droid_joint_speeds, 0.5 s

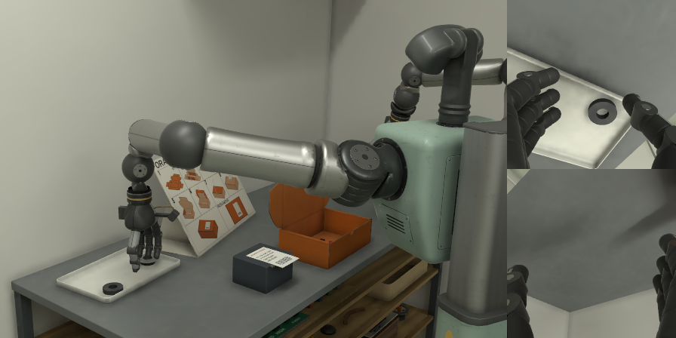R joints 130 44 -121 104 -71 8 62, 607 -272 220, 34 -3 -94, 8 100 -1, 126, tips 0 -76 145, 23 73 147, 0 74 147, -23 74 147. L joints 129 72 -138 84 -81 13 61, 466 573 88, -2 -1 -100, -79 61 1, 64, tips 0 42 145, 23 -40 146, 0 -40 147, -23 -40 147. Torso joints 659. Base. Camera -941 971 721, 86 -43 -27, -44 -90 2

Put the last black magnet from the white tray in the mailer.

[0.01, 0.00, 0.00, 0.00, -0.01, 0.01, 0.00, 0.00, 0.000, 0.000, 0.000, 0.000, 0.000, 0.000, 0.000, 0.000, 0.000, 0.000, 0.000, 0.000, -0.13, -0.14, -0.10, -0.49, 0.11, 0.18, -0.20, 0.49, 0.000, 0.000, 0.000, 0.000, 0.000, 0.000, 0.000, 0.000, 0.000, 0.000, 0.000, 0.000, -0.004, 0.000, 0.000, 0.000]
